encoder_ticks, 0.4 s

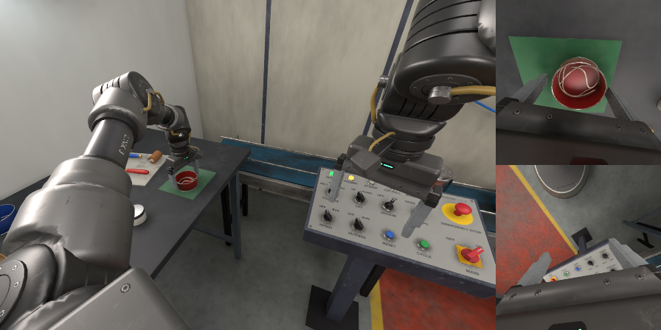R joints 139 -12 -114 85 -57 51 -168, 452 72 307, 0 0 -100, 0 100 0, 110. L joints -63 129 0 62 -29 42 -150, 481 709 37, 0 0 -100, -99 -14 0, 110. Torso joints 727. Base. Camera 118 59 581, 62 54 -56, 65 -76 0
3632,1914,751,3016,1395,2625,132,110,1332,3518,2050,2750,1720,2530,342,110,727,0,0,2048

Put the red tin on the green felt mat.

3632,1912,750,3015,1395,2626,131,110,1454,3549,1977,2778,1675,2584,321,110,727,0,0,2048
